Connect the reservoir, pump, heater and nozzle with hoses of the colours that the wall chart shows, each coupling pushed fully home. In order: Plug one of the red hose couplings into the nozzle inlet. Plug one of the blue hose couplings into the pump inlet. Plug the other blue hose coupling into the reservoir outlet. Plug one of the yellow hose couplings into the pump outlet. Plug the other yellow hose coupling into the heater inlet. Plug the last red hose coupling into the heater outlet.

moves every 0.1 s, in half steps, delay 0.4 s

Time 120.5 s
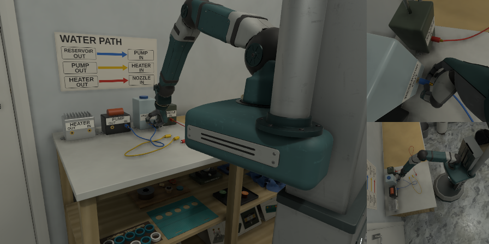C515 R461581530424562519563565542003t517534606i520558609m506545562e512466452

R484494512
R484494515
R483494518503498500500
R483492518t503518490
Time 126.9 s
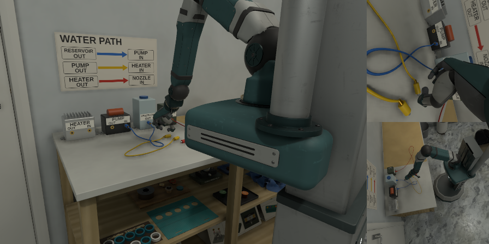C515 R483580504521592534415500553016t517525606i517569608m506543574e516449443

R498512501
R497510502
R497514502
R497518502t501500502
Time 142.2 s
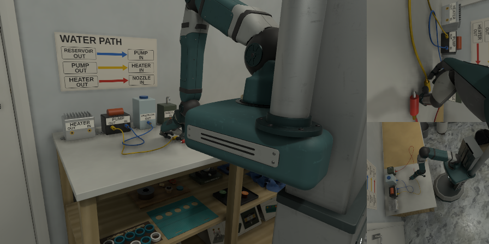C515 R493587497523579557407500538013t517527606i517566608m507543574e515456448

Rt500502500
Rt500498500i500499500
Rt501504498i501495498m500500498
Rt501509495i502491495m500500497
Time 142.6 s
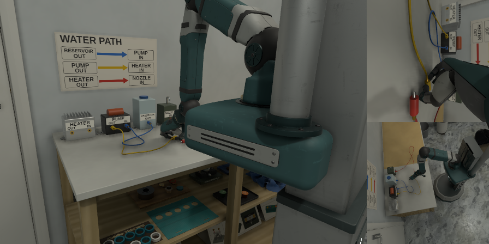C515 R493587497523579557407500538006t517531606i518561608m507543574e515456448

Rt502513493i503488493m500500497
R502502499i502489494m500500497
Rt502514494i502487494m500500497
Rm500500497
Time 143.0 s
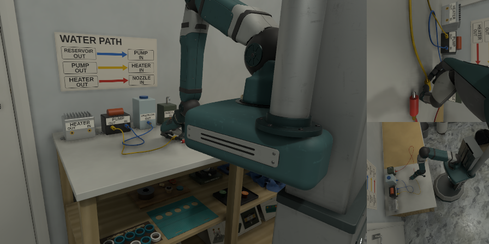C515 R493587497523579557407500538004t518532606i518559607m507543573e515456448

Rm500500497
Rt502513493m500500497
hold
R500502500m500500497
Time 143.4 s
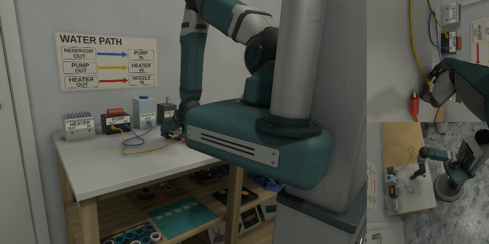C515 R493587496523579557407500538003t518533606i519558607m507543570e515456448

R500496500
R500488500
R501476502t501512494i502489494m500501498
R500470500t500507496i501493497
R500472500t500506496i501494497
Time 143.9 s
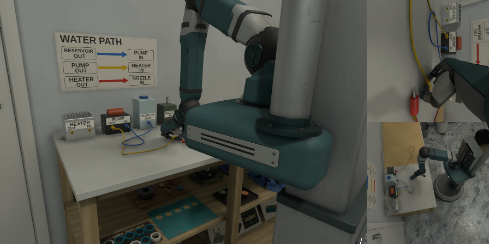C515 R493587496523579557407500538003t518533606i518558608m507543565e515456448

R500478500m500501499
R501486502
R500492503
hold
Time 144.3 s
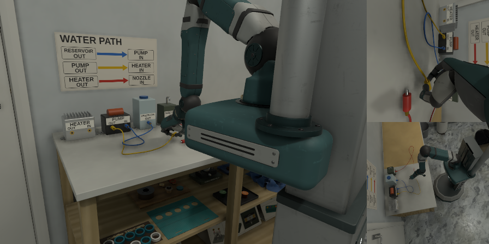C515 R493582496523579557407500538003t518533607i518558608m507544563e516452446

hold
hold
R493476498501494494500t501507496
R481456495500486490500t501508496i502492496
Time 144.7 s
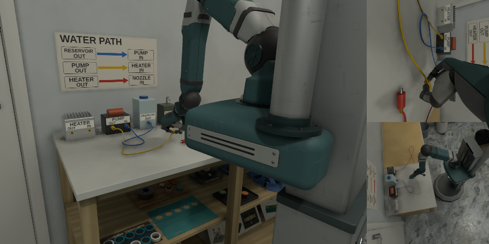C515 R493580497523579557407500538004t518533607i518558608m507545562e517449444

R445458484498476484500t501509495i502491495
R408476475498466481500t501508495
R385490472500460480500
R383498469500460480500t501510494i501490494
R382502467500460480500t501512493i502488493
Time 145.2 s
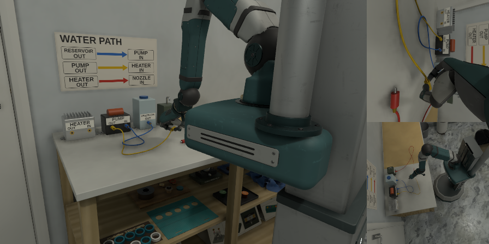C515 R491576496524578558406503534004t518533607i518558608m507545562e517445441

R382502467501462482500t501514491i502487492
R379500467501462482500t501516490i503485491
R381500465502462483500t502517490i500484490
R381500465502464483500t504517491i497484489
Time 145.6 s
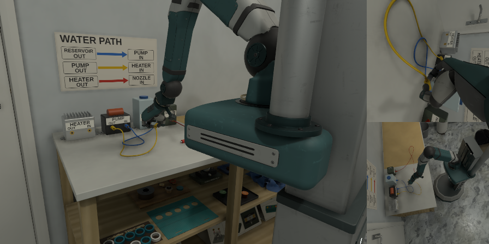C515 R471572492518575563402517508004t518533607i518558608m507545562e510443434

R381502465502464483500i501482488
R380502468502466483500
R382506474503466485500
R390516501505470484500
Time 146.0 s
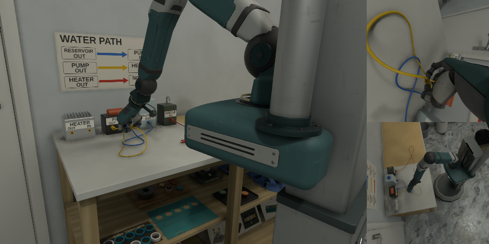C515 R447573486511573568406530482002t515535605i521558608m507545562e500447429

R401528528504476482500
R428532540502484486500
R455528540501490492500
R476518528502496496500
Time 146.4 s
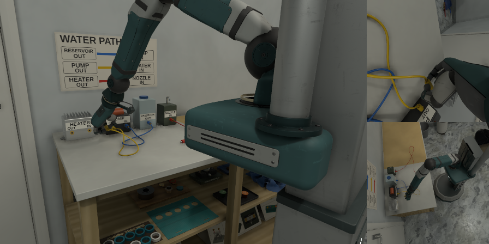C515 R423573481502571571418542461002t516535606i519558608m507545562e490455425

R489510516502498499500
Rt505515491i503484489
R498500501t504511494i502487492m500500499
Rt504507496i502491494
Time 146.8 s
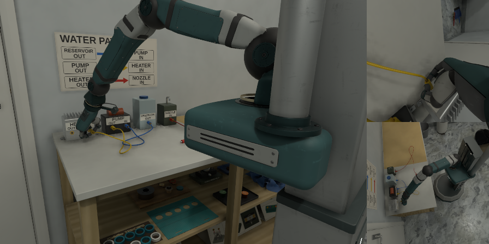C515 R407579488500570572429551451002t516535606i519558608m507545562e483471428

Rt503506497
Ri496491494
Ri498491494m500500501
hold
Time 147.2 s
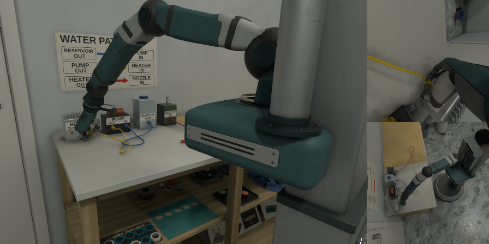C515 R406580490500569572430551451002t518535606i521558608m507545562e482474429

Ri501492496
hold
R501500502
R499502506
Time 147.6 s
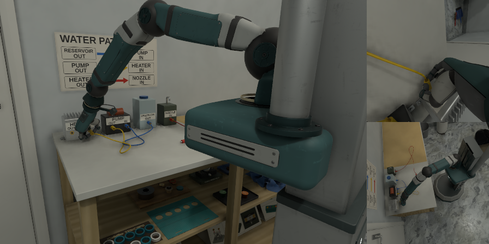C515 R406580490500569572429551451003t520534606i519558607m507545562e482474429

R496502511
R494502512
R494500509
R494500509
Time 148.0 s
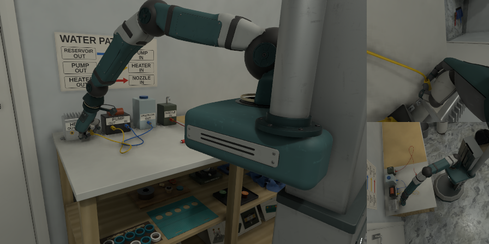C515 R406580490500569572429551451003t520533606i518558607m507545562e482474429

R494500509500502500500
R496500508
R495498506t499508496
R496498505
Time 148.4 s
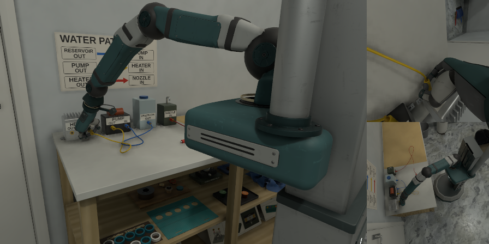C515 R405581492500569572429551451003t520533606i518558607m507545562e482477430

R496498508t499509495i502491495
R496496508t499511494i502489494
R493494508t499513493i503488493
R495492506t499515492i503486492
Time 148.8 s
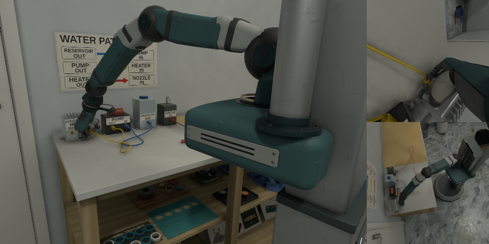C515 R404581493501569572429551452003t521533606i518558607m507545562e482478430

R495494506t499517491i503484491
Rt499518490i501483490
Rt499518490
hold
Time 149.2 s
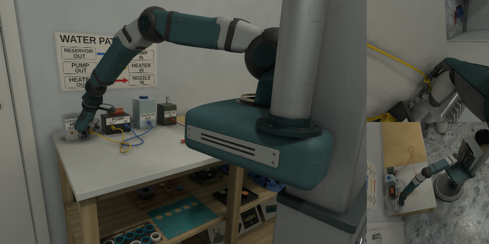C515 R403580494501569572429552452003t521534606i519558607m507545562e482479430

Rt498517490
hold
R494496509
R493494513
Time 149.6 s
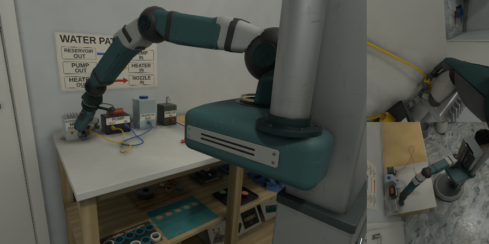C515 R403580494501569572429552452002t522534606i519558607m507545562e482479430

R494494515
R493494513501502502500
R493494513
hold
hold
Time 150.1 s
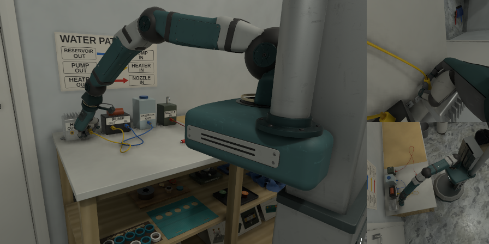C515 R403580494501569572429552452002t522534605i519558607m507545562e482479430

R498496501501500502500
R503498490
R508500484500498500500
R509500483t498515491i503484490
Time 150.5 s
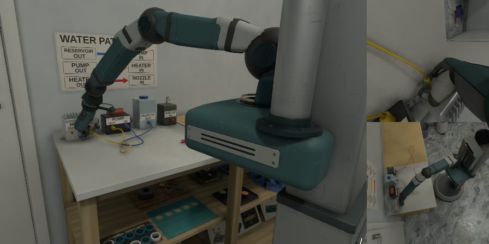C515 R403580494501569572429552452002t523535605i519558607m507545562e482480430

R508498484t499511494i503487493m500500499
R506500488t499507496i502491495
R502500493t499507497i501492496
R502500499
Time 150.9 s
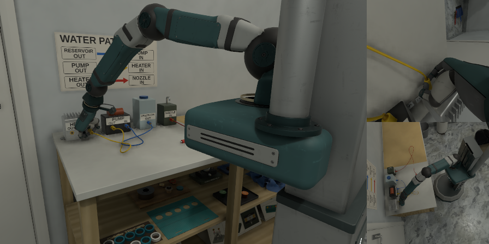C515 R404580492500569573429551452002t521535605i518558608m507545562e482477430

Rm500500501
hold
hold
R498502501
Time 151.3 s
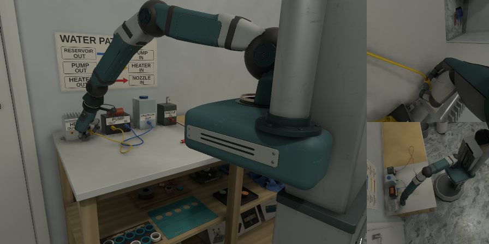C515 R405580490500569572429551451003t520534606i518558608m507545562e482475429

R497506502
R498508504
R498508504
R496504505t501508496
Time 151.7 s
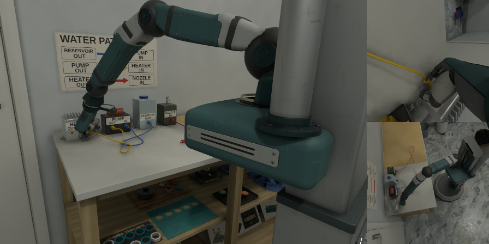C515 R405580490500569572429551451003t519534606i518558608m507545563e482475429

R495500506
R494500509
R496500508
R496500508
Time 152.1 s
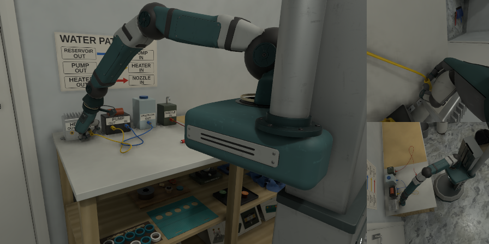C515 R405582491500569572429551451003t519534606i518558608m507545563e482477429

R495500506500502500500
R495498506
R496496508
R498494507t501510496i502490495
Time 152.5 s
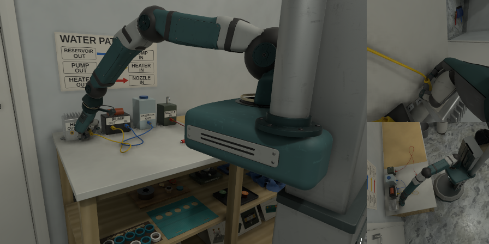C515 R404582493500569573429551451003t520534606i518558608m507545563e481478430

R498492507t501511494i502489493
R498490504t501513493i503487492
R499490506t501515492i503485491
Rt501516491i504483489
